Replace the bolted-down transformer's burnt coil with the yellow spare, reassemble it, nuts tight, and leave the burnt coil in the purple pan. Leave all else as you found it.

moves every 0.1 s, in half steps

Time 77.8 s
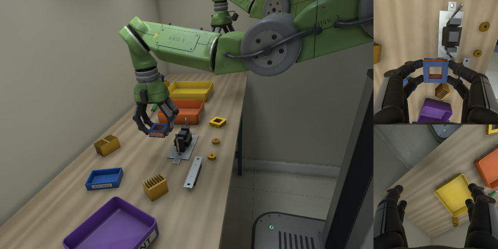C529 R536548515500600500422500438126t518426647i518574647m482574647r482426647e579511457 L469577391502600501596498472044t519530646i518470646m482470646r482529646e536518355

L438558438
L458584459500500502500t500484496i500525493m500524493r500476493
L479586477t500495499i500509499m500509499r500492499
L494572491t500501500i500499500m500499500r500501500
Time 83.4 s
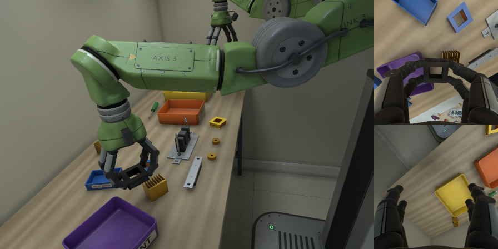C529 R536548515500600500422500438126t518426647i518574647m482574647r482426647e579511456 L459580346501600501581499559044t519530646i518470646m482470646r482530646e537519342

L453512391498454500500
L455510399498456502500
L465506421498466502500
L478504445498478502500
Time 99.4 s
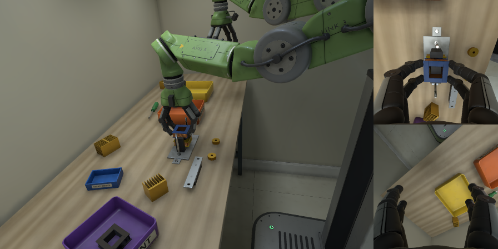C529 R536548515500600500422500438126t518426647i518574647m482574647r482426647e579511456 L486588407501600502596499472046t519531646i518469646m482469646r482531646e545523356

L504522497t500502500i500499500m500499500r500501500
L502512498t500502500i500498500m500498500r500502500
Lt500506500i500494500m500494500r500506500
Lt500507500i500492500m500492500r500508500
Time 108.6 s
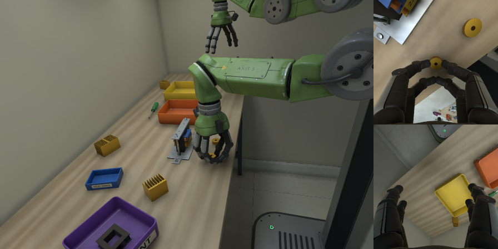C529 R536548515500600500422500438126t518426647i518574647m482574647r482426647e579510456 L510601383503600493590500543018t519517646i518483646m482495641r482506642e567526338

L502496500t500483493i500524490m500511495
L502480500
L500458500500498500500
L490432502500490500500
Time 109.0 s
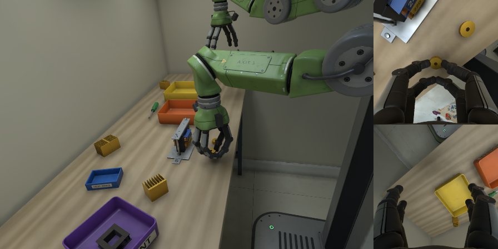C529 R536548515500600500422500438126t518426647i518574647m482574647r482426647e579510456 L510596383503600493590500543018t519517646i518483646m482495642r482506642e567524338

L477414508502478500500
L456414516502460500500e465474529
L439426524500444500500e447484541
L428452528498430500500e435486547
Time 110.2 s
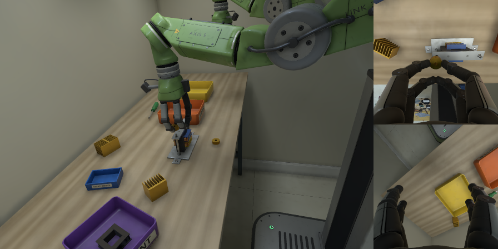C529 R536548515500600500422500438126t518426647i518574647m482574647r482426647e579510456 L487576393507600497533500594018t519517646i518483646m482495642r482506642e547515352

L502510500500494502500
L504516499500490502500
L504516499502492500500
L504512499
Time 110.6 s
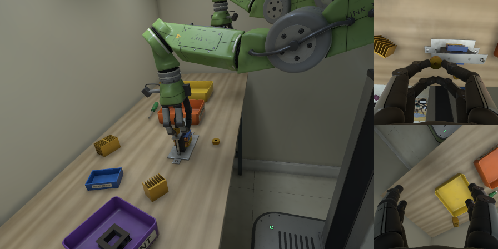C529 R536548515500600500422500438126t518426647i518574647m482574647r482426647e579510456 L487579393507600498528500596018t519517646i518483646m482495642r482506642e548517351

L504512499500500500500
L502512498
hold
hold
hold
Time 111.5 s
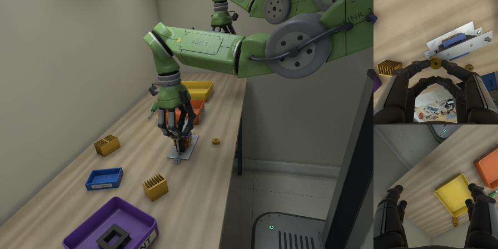C529 R536548515500600500422500438126t518426647i518574647m482574647r482426647e579510456 L486581391504600495574500567018t519517646i518483646m482495642r482506642e548519351

L486502488498614500500
L484500493498614500500
L485502495500614500500
L484502499500614500500
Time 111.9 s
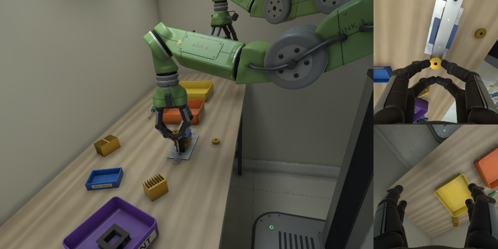C529 R536548515500600500422500438126t518426647i518574647m482574647r482426647e579510456 L482581390499600494599500487018t519517646i518482646m482495642r482506642e547524351

L484502503498614500500
L487502507498612500500
L490502510500612500500
L492502512500614500500
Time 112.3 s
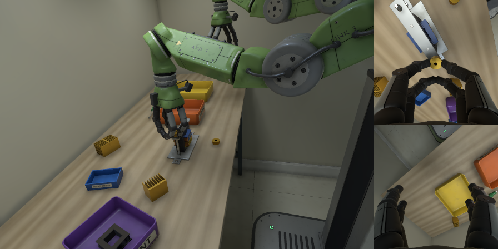C529 R536548515500600500422500438126t518426647i518574647m482574647r482426647e579510456 L479581391495600496564500423018t519517646i518482646m482495642r482506642e547528352

L494502513500614500500
L499500514500612502500
L503500516500612502500
L507502515500614500500
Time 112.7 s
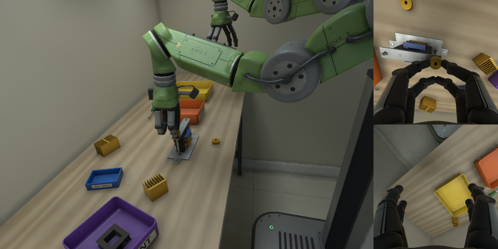C529 R536548515500600500422500438126t518426647i518574647m482574647r482426647e579510456 L478581396493600502474500404018t519517646i518483646m482495642r482506642e546531352

L511502514500614500500
L514502512500612500500
L516502509500612500500
L519502505500614500500
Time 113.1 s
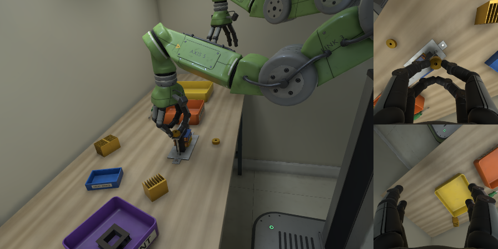C529 R536548515500600500422500438126t518426647i518574647m482574647r482426647e579510456 L480581398497600506415500447018t519517646i518483646m482495642r482506642e546532353

L521502502500614500500
L520502498500612500500
L519502494502612500500
L519502490502614500500t500487495i500519492m500509496r500491496
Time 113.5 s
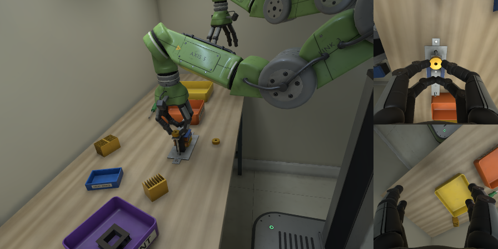C529 R536548515500600500422500438126t518426647i518574647m482574647r482426647e579510456 L484581399502600506404500529018t519517646i518483646m482495642r482506642e546534353

L518502486500614500500t500496499i500507498m500503499r500497499
L514502485500604500500t500501500i500499500m500499500r500501500
L508502490500564498500t500501500m500499500r500501500
L503502495500516498500t500501500i500498500m500498500r500502500
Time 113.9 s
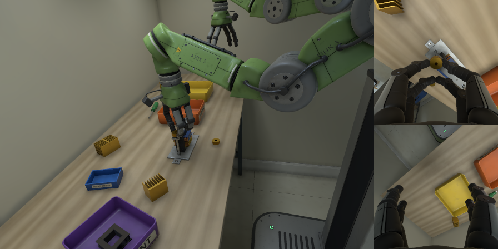C529 R536548515500600500422500438126t518426647i518574647m482574647r482426647e579510456 L487581397506600503455500589022t519519646i518481646m482493642r482508643e546535352

L497500505500456500500t500502500i500498500m500498500r500502500
L492498510500408500500t500505500i500495500m500492501r500507501
L487496508500388500500m500488503r500511502
L485496505500386500500t500502500i500497500m500488503r500512503
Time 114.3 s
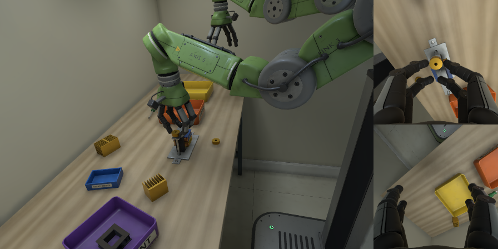C529 R536548515500600500422500438126t518426647i518574647m482574647r482426647e579510456 L485581398504600505415501552030t519523646i518477646m482487643r482514643e546534353

L484498503500386502500m500491503r500509503
L482500499500384502500m500494502r500506502
L483500495502386500500t499500500
L484498493502386500500
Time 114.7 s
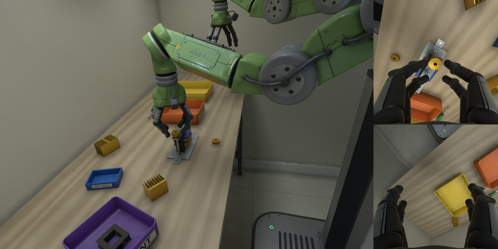C529 R536548515500600500422500438126t518426647i518574647m482574647r482426647e579510456 L481582399498600507405500468031t519524647i518476646m482478646r482523646e546531352

L488498488500384500500
L489500484500386500500m500499500
L492500481500386500500r500501500
L496498480500384500500
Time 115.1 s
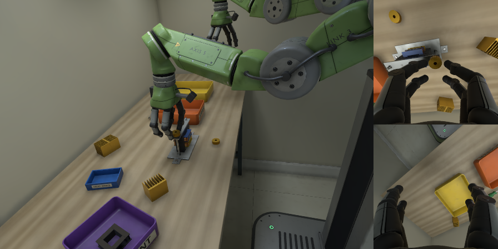C529 R536548515500600500422500438126t518426647i518574647m482574647r482426647e579510456 L478581396494600503454500411031t518524647i518476646m482477646r482523646e546528352

L501498482500386500500
L503500481500386500500
L507500480500384500500
L511498484500384500500
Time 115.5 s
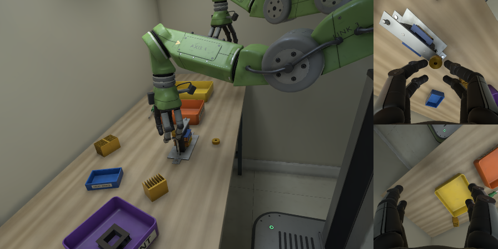C529 R536548515500600500422500438126t518426647i518574647m482574647r482426647e579510456 L479581392494600497549500413031t518524647i518476646m482476646r482524646e547525352

L515498485500386500500
L516498489500386500500
L517500493500386500500
L520500496500386500500
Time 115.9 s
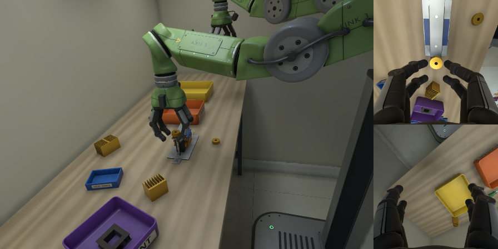C529 R536548515500600500422500438126t518426647i518574647m482574647r482426647e579510456 L482581390499600493598500481031t518524647i518476646m482476646r482524646e547520351

L520500498500384500500
L519500503500384500500
L516502507500386500500
L514500512500386500500t500497500i500502500m500502500r500498500
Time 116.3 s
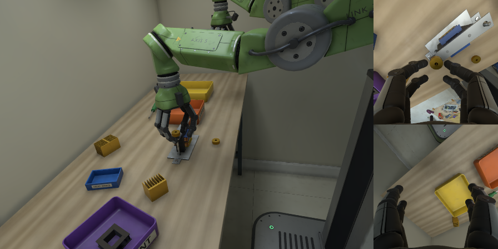C529 R536548515500600500422500438126t518426647i518574647m482574647r482426647e579510456 L485582390504600494584500554031t518524647i518476646m482476646r482524646e547515351

L513500514500384500500t500492500i500508500m500508500r500492500
L508500513500392500500t500497500i500502500m500502500r500497500
L503498507500434500500t500495498i500508498m500508498r500492498
L502498502500478500500t500491496i500514495m500514495r500486495
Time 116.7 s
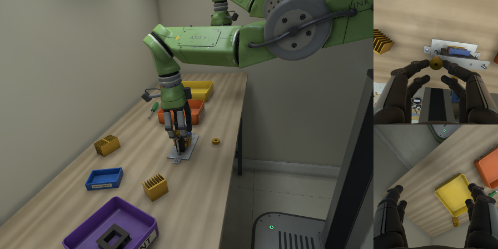C529 R536548515500600500422500438126t518426647i518574647m482574647r482426647e579510456 L488582394507600498519500598023t518519647i518480646m482481646r482519646e547511352

Lt500484493i500522490m500522490r500478490
hold
L499498496502508502500t500483494i500523490m500512495r500488495
L499498492502548502500
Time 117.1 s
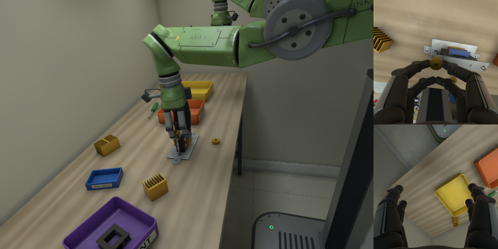C529 R536548515500600500422500438126t518426647i518574647m482574647r482426647e579510456 L488582394507600498516500599018t518518645i518483645m482494641r482506641e547511352

L495498487500590500500
L491498483500610500500
L489498486500614500500
L488498488500614502500
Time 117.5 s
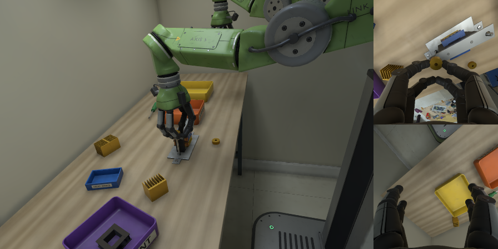C529 R536548515500600500422500438126t518426647i518574647m482574647r482426647e579510456 L486582391505600494581500559018t518517646i518483645m482494642r482506642e547514352

L486498492500612502500
L485498497500612500500
L486498501500614500500
L486498503500614500500
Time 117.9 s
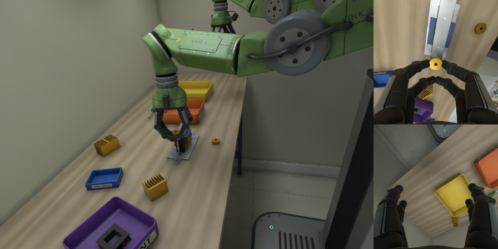C529 R536548515500600500422500438126t518426647i518574647m482574647r482426647e579510456 L482582390500600493599500488018t518517646i518483646m482494642r482506642e547518351

L487498507500614500500
L490500510500614500500
L492498512500614502500
L496498513500614502500
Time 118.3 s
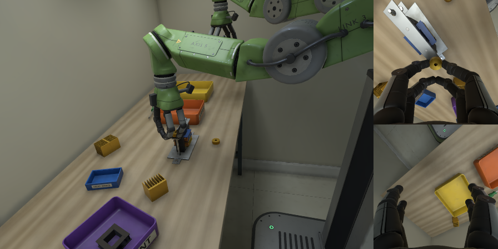C529 R536548515500600500422500438126t518426647i518574647m482574647r482426647e579510456 L479582392494600497546500411018t518517646i518482646m482494642r482506642e547522352

L501500514500614500500
L503500516500614500500
L507498515500614500500
L510498512500614500500
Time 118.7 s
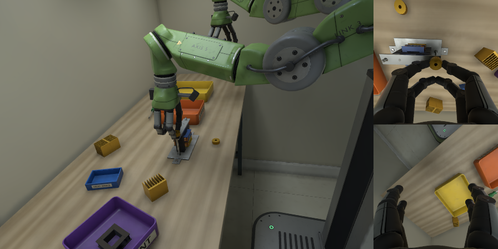C529 R536548515500600500422500438126t518426647i518574647m482574647r482426647e579510456 L479582396493600503462500407018t518517646i518483646m482494642r482506642e547525352

L514498512500614500500
L516500509500614498500
L519500505500614498500
L520498500500614500500
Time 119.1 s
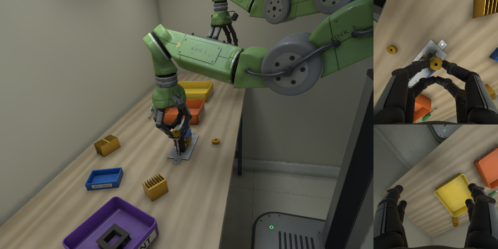C529 R536548515500600500422500438126t518426647i518574647m482574647r482426647e579510456 L481582399498600507405500469018t518517646i518483646m482494642r482506642e547527352

L520500496500614500500
L519500494500614500500
L519498490500612500500t501487495i500518493m500508496r500492496
L516498487500612500500t500496498i500506498m500503499r500497499
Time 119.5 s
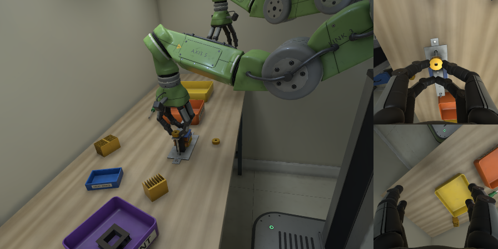C529 R536548515500600500422500438126t518426647i518574647m482574647r482426647e579510456 L485582399503600507409500542018t518517646i518483646m482494642r482506642e547529352

L512500486500606500500t500501500i500499500m500499500r500501500
L508500488500566500500i500499500m500499500r500501500
L503498495500514500500t500501500i500498500m500498500r500502500
L496498503500454500500t500502500i500498500m500498500r500502500
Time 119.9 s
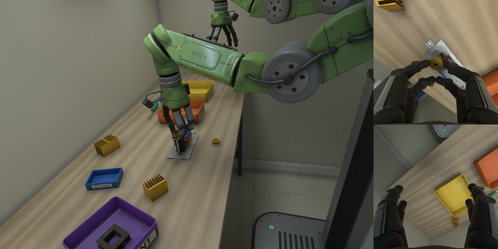C529 R536548515500600500422500438126t518426647i518574647m482574647r482426647e579510456 L487582397506600504449500586023t518520647i518481646m482493642r482508642e547530352

L491498508500408500500t500505500i500495500m500492501r500508501
L489496508500388500500m500489503r500511503
L487496505500386500500i500497500m500488503r500512503
L484498501500386500500m500491503r500509503
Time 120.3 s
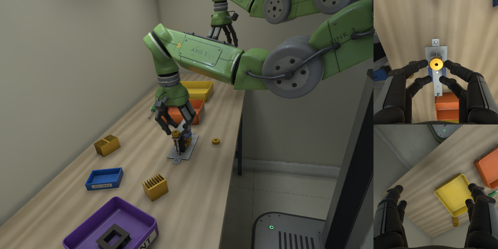C529 R536548515500600500422500438126t518426647i518574647m482574647r482426647e579510456 L484582399502600507403500526032t518524647i518477646m482483645r482517645e547528352

L484498499500384500500m500494502r500506502
L485498495500384500500
L486498492500386500500t500499500
L490500488500386500500m500499500r500501500
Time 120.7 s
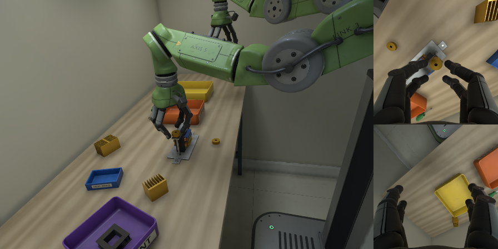C529 R536548515500600500422500438126t518426647i518574647m482574647r482426647e579510456 L480582398496600505419500442032t518525647i518476646m482477647r482523646e547525352

L491500485500386500500m500499500
L493498483500386502500r500501500
L497498482500384502500
L503498481500384500500
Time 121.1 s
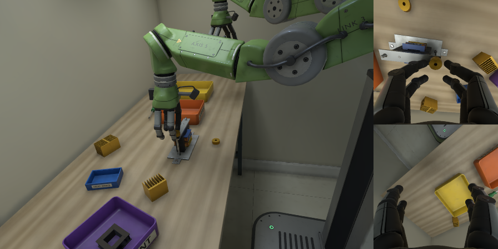C529 R536548515500600500422500438126t518426647i518574647m482574647r482426647e579510456 L479582395493600500493500400031t518524647i518476646m482476647r482524646e547522352

L505498483502386500500
L507500482500386500500
L511498484500384500500
L514498487500386500500
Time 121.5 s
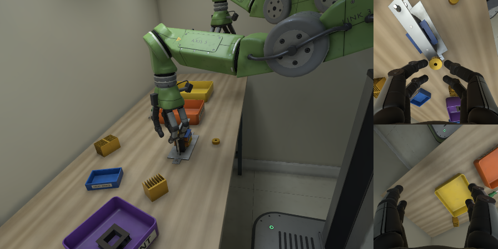C529 R536548515500600500422500438126t518426647i518574647m482574647r482426647e579510456 L480581391495600495572500430031t518524647i518476646m482476647r482524646e547518351

L517500491500386500500
L517498493500384500500
L518498497500384500500
L516500501500386500500
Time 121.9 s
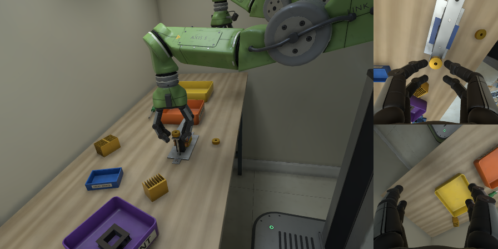C529 R536548515500600500422500438126t518426647i518574647m482574647r482426647e579510456 L484581390501600493599500511031t518524647i518476646m482476647r482524646e547513352

L517502505500386500500
L516500507500386500500
L512500510500386500500t500497500i500502500m500503500r500498500
L510500512500384502500t500491500i500507500m500508500r500492500
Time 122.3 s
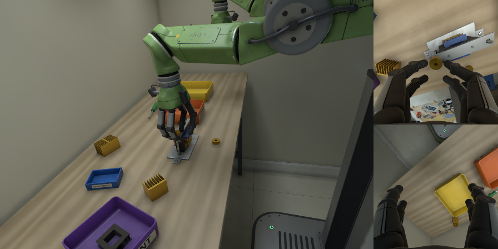C529 R536548515500600500422500438126t518426647i518574647m482574647r482426647e579510456 L487582392506600496556500583030t518523647i518477646m482477647r482524646e547509352

L507500513500392502500t500494500i500510500m500510500r500489500
L503498507500434500500t500494500i500504500m500505500r500495500
L502498500500478500500t500500499i500499500m500505500r500495500
L502500498500496500500t500492497i500508497m500507497r500493497
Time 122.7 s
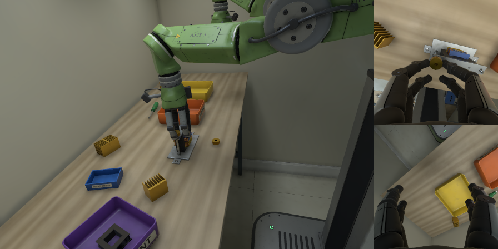C529 R536548515500600500422500438126t518426647i518574647m482574647r482426647e579510456 L488582394507600499508500600021t518519648i518481647m482484647r482516647e547509352

Lt500485494i500518493m500516493r500484493
Lt500480492i500525489m500521489r500479489
Re500498500 L499498496502508500500r500484492e500512500
L498498490502548500500t500481492i500525490
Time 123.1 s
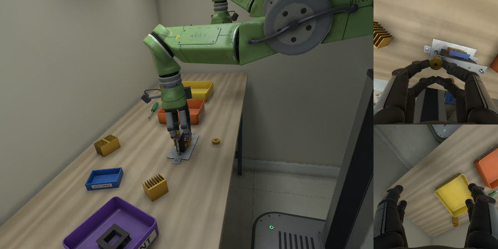C529 R536548515500600500422500438126t518426647i518574647m482574647r482426647e579510456 L488582394507600499510500600018t518517647i518483646m482495642r482506642e547510352

L497498484500592500500i500525489m500513494
L493498483500612502500
L489498486500614502500
L488498488500614500500
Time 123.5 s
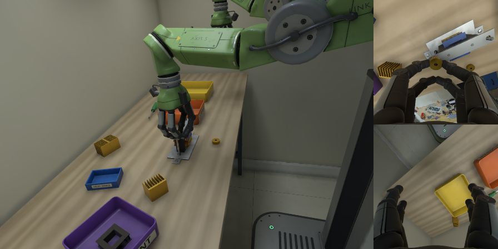C529 R536548515500600500422500438126t518426647i518574647m482574647r482426647e579510456 L486582391504600495576500565018t518517647i518483646m482495643r482506642e547513351

L486498490500614500500
L485498495500614500500
L486498499500614500500
L484498503500616500500
